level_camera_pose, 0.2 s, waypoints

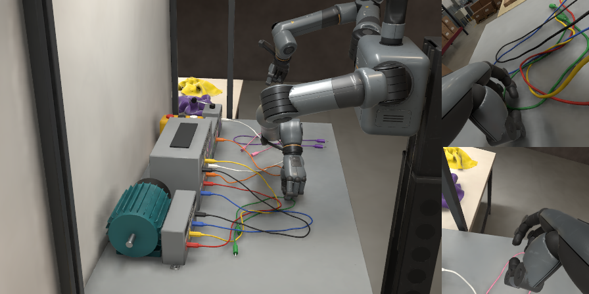R 203 647 2103, -37 93 -2, 39 17 90, 10, tips 17 28 108, 26 64 109, 6 44 75, -13 40 67. L 220 841 1524, -12 99 -7, -21 4 98, 9, tips 17 -28 107, 26 -65 109, 6 -44 75, -13 -40 67. Base. Camera 847, 0 40 92, 100 -1 0
R551662776463593498539517590010t500500500i500500500m500500500r500500500 L555710631488599493479504598009t500500500i500500500m500500500r500500500 B500500500

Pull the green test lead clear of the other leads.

Rm500499500r500501499 L555712631488599493480504598010i500499500r500500499
